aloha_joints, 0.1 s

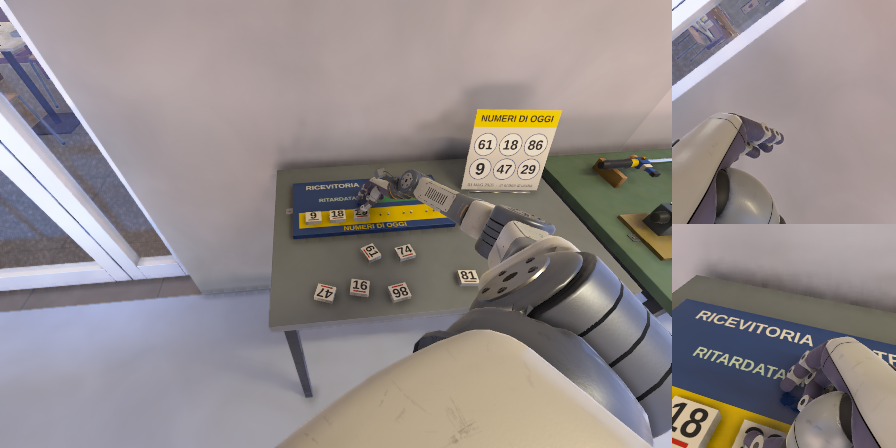R joints 22 53 -28 51 98 -28 3, 591 -556 42, 30 47 -83, 83 -55 -1, 31, tips 28 15 124, 15 79 125, 6 43 74, -10 40 66, -22 39 60. L joints 42 24 -17 129 -139 55 -74, 524 51 594, 21 -97 11, -98 -21 -4, 96, tips 15 12 123, 21 -106 124, 4 -106 125, -13 -107 122, -28 -104 102. Torso joints 921. Base. Head -40 48. Camera 106 -47 713, 52 -43 -74, -64 -77 0
[0.731, 0.426, -0.300, 2.253, -2.420, 0.961, -1.283, 1.00, 0.015, 0.012, 0.123, 0.021, -0.106, 0.124, 0.004, -0.106, 0.125, -0.013, -0.107, 0.122, -0.028, -0.104, 0.102, 0.388, 0.933, -0.482, 0.891, 1.710, -0.491, 0.044, 0.32, 0.028, 0.015, 0.124, 0.015, 0.079, 0.125, 0.006, 0.043, 0.074, -0.010, 0.040, 0.066, -0.022, 0.039, 0.060, 0.921, 0.000, 0.000, 0.000, -0.690, 0.839]

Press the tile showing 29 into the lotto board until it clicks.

[0.738, 0.423, -0.302, 2.252, -2.422, 0.966, -1.280, 1.00, 0.015, 0.012, 0.123, 0.021, -0.106, 0.124, 0.004, -0.106, 0.125, -0.013, -0.107, 0.122, -0.028, -0.104, 0.102, 0.359, 0.977, -0.512, 0.977, 1.652, -0.451, 0.147, 0.32, 0.009, 0.015, 0.124, 0.015, 0.079, 0.125, 0.006, 0.044, 0.074, -0.010, 0.040, 0.065, -0.021, 0.039, 0.060, 0.920, 0.000, 0.000, 0.000, -0.691, 0.838]
